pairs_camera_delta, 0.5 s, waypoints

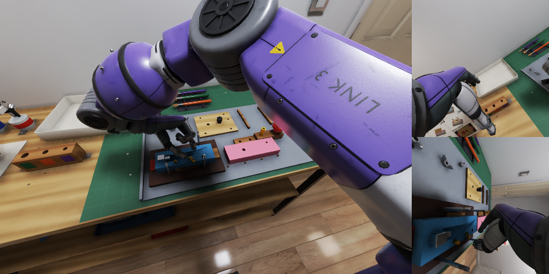R -51 38 418, 56 80 23, 61 -58 53, 10, tips 15 29 124, 15 65 126, 6 44 74, -10 40 66. L -434 -84 209, 0 67 74, 24 72 -65, 96, tips 15 12 123, 21 -106 124, 4 -106 125, -13 -107 122. Base. Head -14 48. Camera 427, 0 -67 -74

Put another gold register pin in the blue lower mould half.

R: position x=+2 y=+13 z=+18 rotation rx=+0.0 ry=+0.1 rz=+0.0 grip=+1 thumb thumb_x=+0 thumb_y=+0 thumb_z=+0 index index_x=+0 index_y=-1 index_z=+0 middle middle_x=+0 middle_y=+0 middle_z=+0 ring ring_x=+0 ring_y=+0 ring_z=+0 | L: position x=+0 y=-1 z=+0
